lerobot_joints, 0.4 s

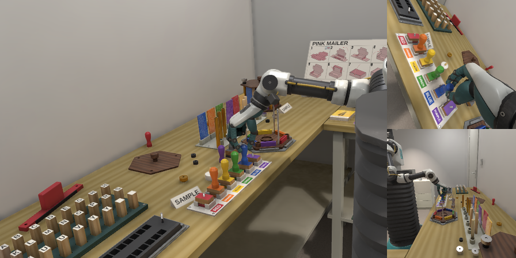R joints 6 32 95 44 -65 -20, 470 -370 86, 0 0 -100, 94 35 0, 14, tips 13 31 124, 25 60 126, 6 60 125, -10 40 63, -21 39 57. Torso joints 451. Base. Camera 146 743 546, 38 -87 -32, -92 -37 -10
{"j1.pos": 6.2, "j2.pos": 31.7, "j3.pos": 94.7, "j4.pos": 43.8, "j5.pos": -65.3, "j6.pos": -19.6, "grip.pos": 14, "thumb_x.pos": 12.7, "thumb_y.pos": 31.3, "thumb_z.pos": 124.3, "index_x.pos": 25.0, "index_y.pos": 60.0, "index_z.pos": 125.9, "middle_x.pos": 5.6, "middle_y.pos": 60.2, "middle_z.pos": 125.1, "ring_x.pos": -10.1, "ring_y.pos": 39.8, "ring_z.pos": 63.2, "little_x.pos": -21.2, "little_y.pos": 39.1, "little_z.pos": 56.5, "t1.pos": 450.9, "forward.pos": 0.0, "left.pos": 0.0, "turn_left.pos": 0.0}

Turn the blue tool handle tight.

{"j1.pos": 4.6, "j2.pos": 19.6, "j3.pos": 96.8, "j4.pos": 7.3, "j5.pos": -66.4, "j6.pos": 21.2, "grip.pos": 0, "thumb_x.pos": 18.9, "thumb_y.pos": 58.2, "thumb_z.pos": 114.3, "index_x.pos": 21.9, "index_y.pos": 45.5, "index_z.pos": 120.9, "middle_x.pos": 5.0, "middle_y.pos": 48.5, "middle_z.pos": 120.1, "ring_x.pos": -10.1, "ring_y.pos": 39.9, "ring_z.pos": 59.7, "little_x.pos": -20.2, "little_y.pos": 40.1, "little_z.pos": 54.6, "t1.pos": 450.8, "forward.pos": 0.2, "left.pos": 0.0, "turn_left.pos": 0.0}
